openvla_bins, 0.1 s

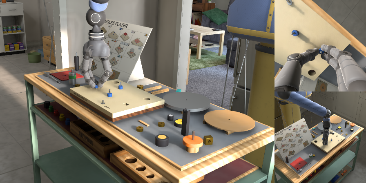R -165 -38 1357, -3 94 34, -94 -14 32, 4, tips 0 -15 177, 15 11 178, -15 13 178. Base. Camera 500, 3 -94 -33

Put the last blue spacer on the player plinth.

128 130 129 128 128 128 0 128 128 128 128 128 128 128 128 128 128 128 128
